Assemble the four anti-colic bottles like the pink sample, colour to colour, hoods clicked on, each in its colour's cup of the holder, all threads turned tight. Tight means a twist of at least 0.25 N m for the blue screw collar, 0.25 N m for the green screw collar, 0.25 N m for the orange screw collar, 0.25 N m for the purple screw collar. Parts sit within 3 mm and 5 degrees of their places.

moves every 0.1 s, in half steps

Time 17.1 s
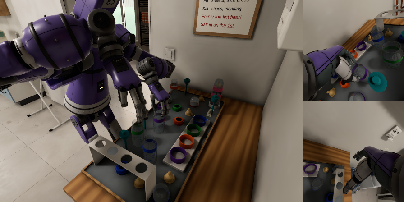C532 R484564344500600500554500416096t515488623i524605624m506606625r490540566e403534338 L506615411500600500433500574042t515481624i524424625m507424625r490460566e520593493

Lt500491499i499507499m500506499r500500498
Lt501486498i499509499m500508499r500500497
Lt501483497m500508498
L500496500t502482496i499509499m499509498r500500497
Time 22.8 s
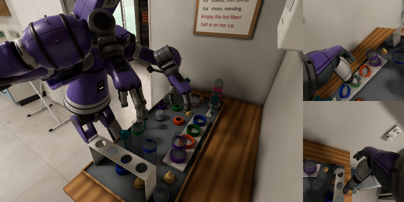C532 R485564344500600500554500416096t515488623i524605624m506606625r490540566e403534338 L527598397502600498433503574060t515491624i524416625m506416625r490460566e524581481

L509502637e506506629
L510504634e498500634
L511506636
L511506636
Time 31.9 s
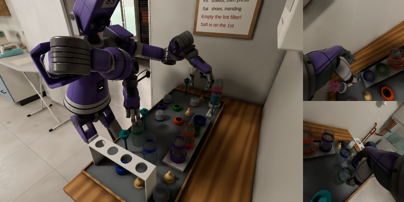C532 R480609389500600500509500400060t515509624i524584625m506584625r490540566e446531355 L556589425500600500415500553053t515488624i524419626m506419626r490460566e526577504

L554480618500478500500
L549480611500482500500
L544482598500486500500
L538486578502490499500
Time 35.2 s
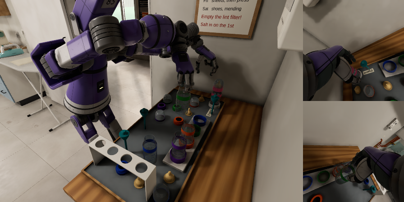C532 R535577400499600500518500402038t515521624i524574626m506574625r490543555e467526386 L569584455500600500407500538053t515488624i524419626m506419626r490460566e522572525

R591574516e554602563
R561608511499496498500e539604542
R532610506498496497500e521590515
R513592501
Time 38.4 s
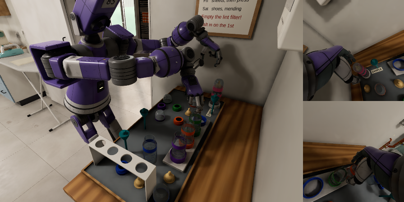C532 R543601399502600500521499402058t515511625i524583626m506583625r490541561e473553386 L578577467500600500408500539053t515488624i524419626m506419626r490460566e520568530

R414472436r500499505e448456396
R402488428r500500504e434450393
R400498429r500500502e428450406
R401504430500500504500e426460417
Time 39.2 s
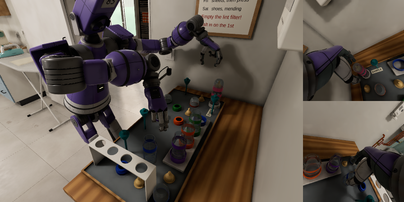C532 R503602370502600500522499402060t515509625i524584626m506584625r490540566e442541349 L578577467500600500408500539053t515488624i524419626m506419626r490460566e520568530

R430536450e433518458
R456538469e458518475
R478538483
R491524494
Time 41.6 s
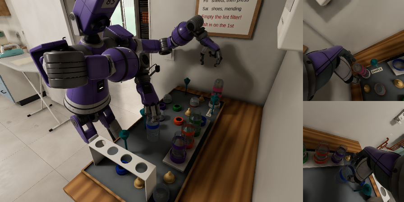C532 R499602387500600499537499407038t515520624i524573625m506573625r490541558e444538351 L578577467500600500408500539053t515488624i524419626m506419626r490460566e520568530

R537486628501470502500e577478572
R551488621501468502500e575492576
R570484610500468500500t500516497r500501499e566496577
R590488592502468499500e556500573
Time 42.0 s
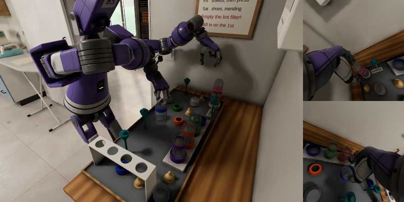C532 R511599411499600499557500418038t515520624i524573625m506573625r490542557e459535367 L578577467500600500408500539053t515488624i524419626m506419626r490460566e520568530

R608486576502468499500e548506567
R620488551502468499500e540522555
R630488533502468499500e537542547
R633490512501470497500e534562542
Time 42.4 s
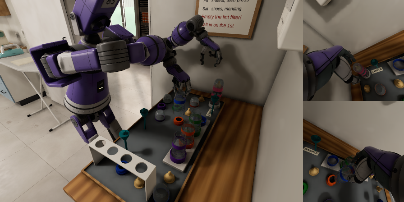C532 R535596422498600500574501432038t515520624i524573625m506573625r490543556e468539380 L578577467500600500408500538053t515488624i524419626m506419626r490460566e520568530

R631498501501472497500e533568548
R624510494501478497500
R603528494501482497500
R569542494499488498500
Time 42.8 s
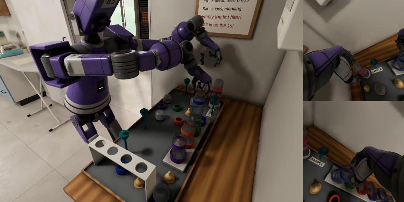C532 R559600422498600500583502445038t515520624i524573625m506573625r490543556e475550392 L578577467500600500408500538053t515488624i524419626m506419626r490460566e520568530

R536544493498494497500
R513528494
R504512495
hold
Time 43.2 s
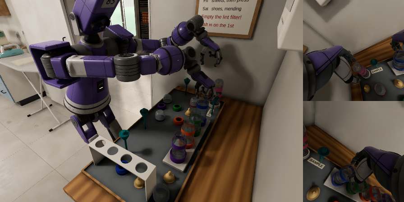C532 R562604421499600499584500446038t515520624i524573625m506573625r490543556e476554396 L578577467500600500408500539053t515488624i524419626m506419626r490460566e520568530

hold
R498502501
R497506502499500498500
R498514501
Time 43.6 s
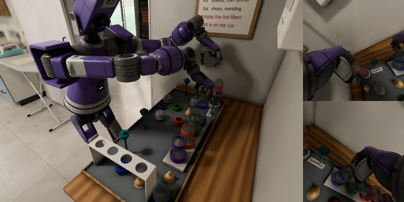C532 R561605422500600499584499446038t515520624i524573625m506573625r490543556e476554395 L578577467500600500408500539053t515488624i524419626m506419626r490460566e520568530

R500522500
R500526500
R500524500
R500520500e501520502
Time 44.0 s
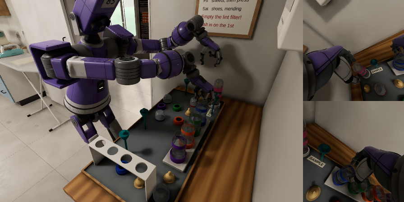C532 R561610422500600499584499446038t515520624i524573625m506573625r490543556e476557395 L578577467500600500408500539053t515488624i524419626m506419626r490460566e520568530

R500514500e501520502
R500510500e501514502
R500508500
hold
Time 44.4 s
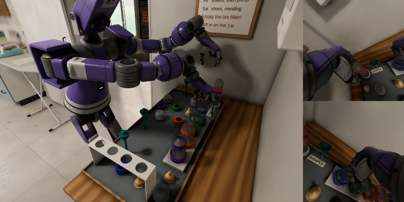C532 R561612422500600499584499446038t515520624i524573625m506573625r490543556e476560395 L578577467500600500408500539053t515488624i524419626m506419626r490460566e520568530

hold
Rt501513498i500494499m500494498
Rt500504500i500498500m500498500
Rt500499500i500501500m500501500
Rt500499500
Rt500498500i500502500m500502500
R500500500t500498500i500502500m500502500
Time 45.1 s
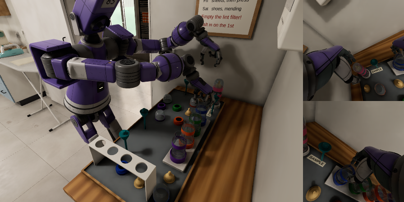C532 R561612422500600499584499446043t514517624i524575625m506575625r490543556e476560395 L578577467500600500408500539053t515488624i524419626m506419626r490460566e520568530

Rt500494500i500506500m500506500r500499501
Ri500506500m500506500r500499505
Ri500504500r500497506
Rr500498506
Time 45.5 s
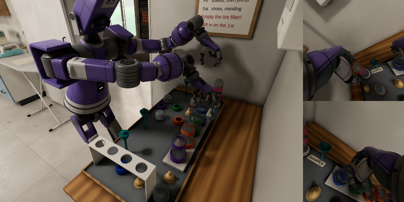C532 R561612422500600499584499446054t514512624i524581625m506581625r490541561e476560395 L578577467500600500408500539053t515488624i524419626m506419626r490460566e520568530

Rt501500500r500499505
hold
hold
Rr500500501
R500496500r500500501
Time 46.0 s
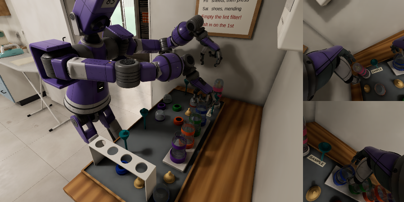C532 R561612422500600499584499446054t515512624i524581625m506581625r490540565e476560395 L578577467500600500408500539053t515488624i524419626m506419626r490460566e520568530

R500478500
R494458499t500503500i500497500m500497500
R469444496498508501500t500509500i500491500m500492500
R438440492501518502500t500502500i500499500m500499500
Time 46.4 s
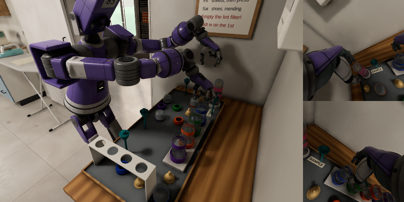C532 R559605422500600498583499444048t515515624i524578625m506578625r490540566e475556393 L578577467500600500408500539053t515488624i524419626m506419626r490460566e520568530

R405454489501528502500t500507499i499497499m500497499r500500499
R382472485501534502500t500502500i500497500m500497500r500500501e473480432
R370488486501540502500t500504500r500500501e473478439
R368496487501544502500t500503501i500496501m500496501r500500501e474458452
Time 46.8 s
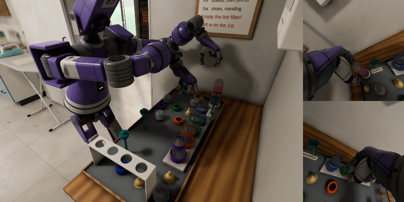C532 R537598419501600499569499427039t515520624i524573625m506574625r490540566e470551380 L578577467500600500408500539053t515488624i524419626m506419626r490460566e520568530

R367502485501546502500t500504500i500496500m500496500e475436464
R366504483501546502500t500506499m500497499r500500499e472418475
R364508485499544503500t500502500m500498500e472410489
R370514486499540503500t500505499i500497499m500498499e471410499
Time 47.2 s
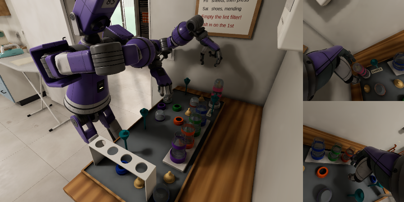C532 R510598416501600500543499410030t515525624i524570625m506570625r490540566e465536374 L578577467500600500408500539053t515488624i524419626m506419626r490460566e520568530

R380528487502536503500t500498500i500501500m500501500e478438502
R399538486502530503500t500499500i500501500m501500500e488482493
R432546491499520503500m500501501e503510498
R466544495499510503500e510522501
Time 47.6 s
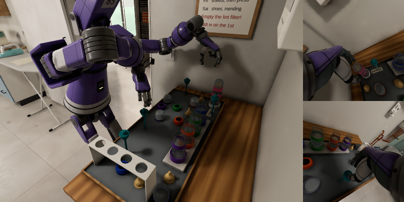C532 R489605414501600500524500403031t515524624i524570625m506570625r490540566e462530373 L578577467500600500408500539053t515488624i524419626m506419626r490460566e520568530

R487528501
R496512500501502502500
hold
hold
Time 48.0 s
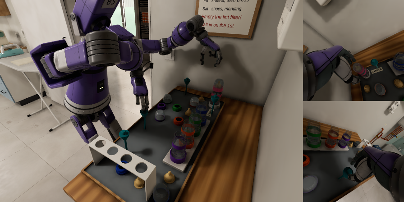C532 R488609414500600500522500402031t515524624i524570625m506570626r490540566e463532373 L578577467500600500408500539053t515488624i524419626m506419626r490460566e520568530

R500512500
R501522502t500502500i500498500m500497499
R499526503i499500500m500499499
R500520500498500501500t500506499i500498500m500497499r500500499
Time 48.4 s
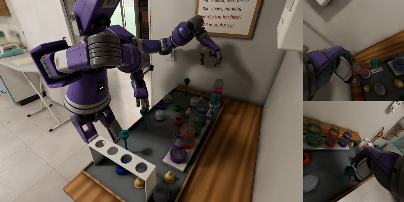C532 R488613414500600500522500402028t515525624i524569625m506569625r490540566e464534374 L578577467500600500408500539053t515488624i524419626m506419626r490460566e520568530

R500512500t500503500i500497500m500496500r500500501
Rt500508500i500491500m500490500
Rt500508501i500489501m500490501r500500501
Rt500504499i500498499m500499499r500500499
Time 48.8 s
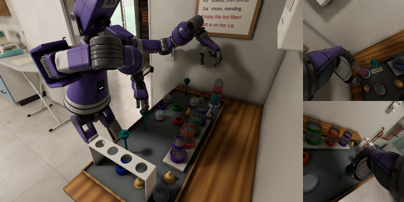C532 R488614414500600500522500402014t515532624i524562626m506561625r490540567e465535375 L578577467500600500408500539053t515488624i524419626m506419626r490460566e520568530

Rt501511497i499496498m500497498r500500497
R500496500t501516494i499494497m500495497
R502480499t501514495r500500497
R507460496i499492498m500493498r500500497
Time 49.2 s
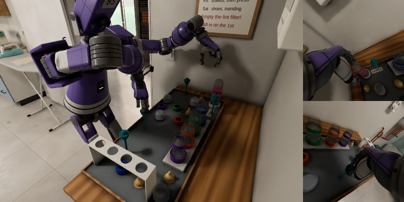C532 R488613414500600500522500402011t516535623i524562625m506561624r490540563e464534374 L578577467500600500408500539053t515488624i524419626m506419626r490460566e520568530

R525440484t501513496i498491497m500493497
R548428472r500500497
R570422458r500500497
R582424450e474468486
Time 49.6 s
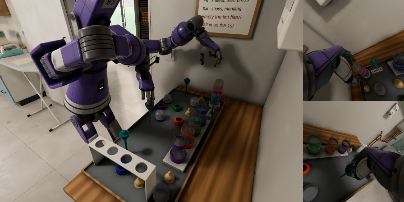C532 R497599409499600500522500402011t515535624i523561625m506560624r490540560e459527371 L578577467500600500408500539053t515488624i524419626m506419626r490460566e520568530

R590426445i499492498r500501497e481474493
R592430444e489478502
R595434441e500488507
R597436443r500501499e508492516
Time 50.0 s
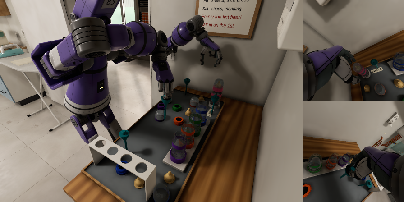C532 R515584397499600500522500402011t515535624i524561625m506560624r490541557e457523371 L578577467500600500408500539053t515488624i524419626m506419626r490460566e520568530

R602446440e519500526
R600464441e526508533
R575518454r500501499
R547572473
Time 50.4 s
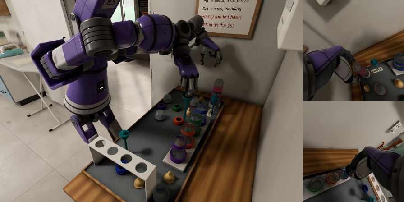C532 R534578385499600500521501402011t515535624i524561625m506560624r490542556e462525376 L578577467500600500408500538053t515488624i524419626m506419626r490460566e520568530

R521602489
R506602498
R499582503e508536495
R498560501e506524498
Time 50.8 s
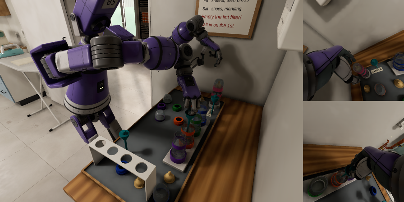C532 R537597384499600500522500402011t515535624i524561625m506560624r490543556e465536375 L578577467500600500408500539053t515488624i524419626m506419626r490460566e520568530

R498532501
R500514500
hold
hold
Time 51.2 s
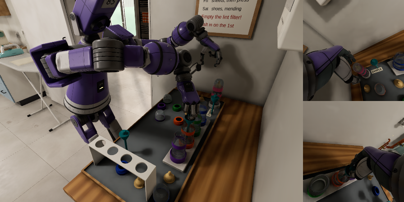C532 R537601384500600500522500402011t515535624i524561625m506560624r490543556e466537375 L578577467500600500408500539053t515488624i524419626m506419626r490460566e520568530

R497504502501500497500
R495508503498500494500
R497512502
R501516502
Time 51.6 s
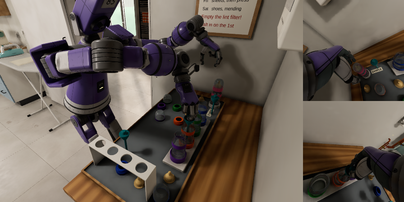C532 R536603384502600499522498402011t515535624i524561625m506560624r490543556e465538374 L578577467500600500408500539053t515488624i524419626m506419626r490460566e520568530

R501518502
R500520500
R500522500
R500530500
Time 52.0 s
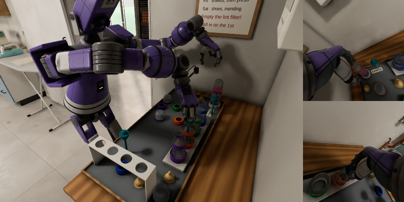C532 R537605384503600499522498402011t515535624i524561625m506560624r490543556e466539374 L577576468500600500408500539053t515488624i524419626m506419626r490460566e520568530

R500534500
R500530500
R498526501
R500526500
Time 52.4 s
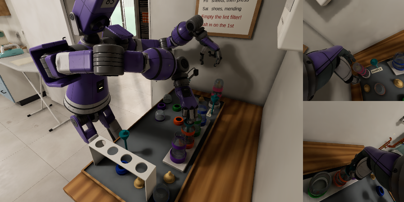C532 R537607385504600499522498402011t515535623i524561625m506560624r490543556e466541374 L577577468500600500408500539053t515488624i524419626m506419626r490460566e520568530

hold
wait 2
R500518500t501507498i499496499m500497499
R500510500t499500500i500499500m500499500
R500504500t500499500i500501500m500501500
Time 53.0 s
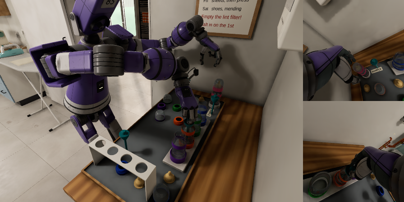C532 R537607384503600499522499402011t515535623i524562625m506561624r490543556e466541374 L577577467500600500408500539053t515488624i524419626m506419626r490460566e520568530

R500500500t500498500i500502500m500502500
Rt500498500i500503500m500503500
R500496500t500497500i500503500m500503500
R499480498t500493500i500505500m500506500r500499504e498482504
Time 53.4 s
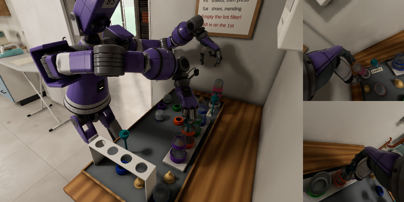C532 R537607384502600499522499402017t515532624i524565625m506564625r490543556e466541374 L578577467500600500408500539053t515488624i524419626m506419626r490460566e520568530

R494462499t500495500i500502500m500503500r500499505
R472448497500502500500t500493501i500504500m500504501r500499505
R442450492500506500500r500499506
R410462486501510502500m500502501r500499505
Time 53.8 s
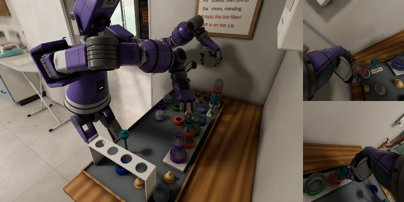C532 R531598384503600499520498402029t515525624i524569625m506568625r490541562e461534371 L578577467500600500408500539053t515488624i524419626m506419626r490460566e520568530

R389482483501512502500r500499504e440464443
R377496481502514503500m500501500
R375504483500514504500
R377510481500516504500r500500501
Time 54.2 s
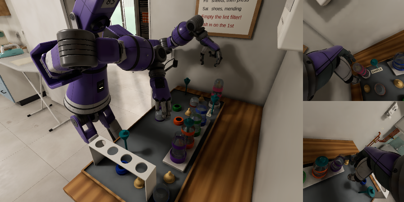C532 R507596380502600499511499401031t515524625i524570625m506570626r490540565e448528358 L578577467500600500408500539053t515488624i524419626m506419626r490460566e520568530

R378514483502516503500
R377518481502516503500e433498455
R379524482501514502500e435480468
R393532485499512503500e449488476
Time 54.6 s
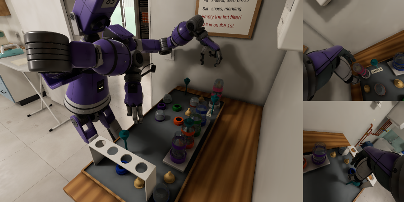C532 R482599376502600500501500400031t515524625i524570625m506570625r490540566e434526349 L578576467500600500408500539053t515488624i524419626m506419626r490460566e520568530

R411540488500510504500e462508477
R442544492e481518481
R471542495501504502500
R490528499
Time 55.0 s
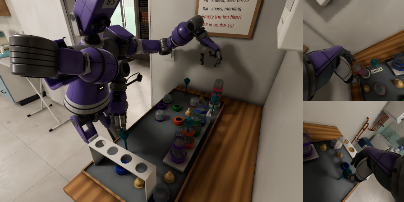C532 R468607375500600500496500400031t515524625i524570625m506570625r490540566e429529346 L578577467500600500408500539053t515488624i524419626m506419626r490460566e520568530

R498510501
hold
hold
R500512500
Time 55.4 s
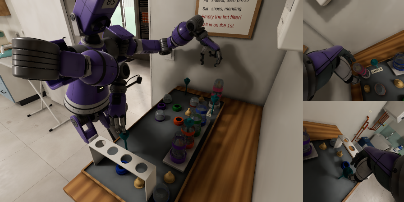C532 R468609375500600500495500400031t515524625i524570625m506570625r490540566e430530346 L578577467500600500408500539053t515488624i524419626m506419626r490460566e520568530

R500524500t500504500i500497500m500497500
R502528499t500504499i500499499m500498499
R502522499t501509498i499496499m500496498r500500498
R500512500t500504500i500496500m500496500r500499500
